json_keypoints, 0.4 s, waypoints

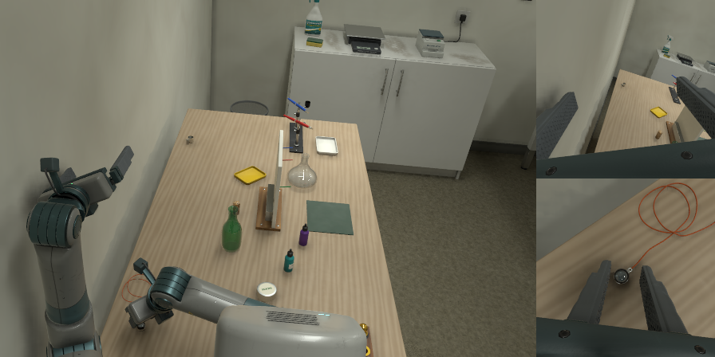R 616 323 38, 38 38 -84, 71 -70 1, 38. L 662 408 449, 99 6 -15, 12 -89 43, 128. Base. Camera -267 38 1067, 84 1 -55, 6 -99 8
{"right": {"points": [570.6, 277.2, 138.8, 595.7, 343.0, 37.4, 636.9, 302.1, 37.7]}, "left": {"points": [543.6, 400.9, 466.9, 670.8, 341.5, 480.4, 653.3, 473.8, 416.6]}, "base": [0.0, 0.0, 0.000]}

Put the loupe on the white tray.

{"right": {"points": [571.8, 282.0, 119.4, 596.3, 348.5, 18.3, 637.5, 307.6, 18.1]}, "left": {"points": [543.7, 399.7, 467.0, 670.8, 340.2, 480.6, 653.5, 472.6, 416.9]}}
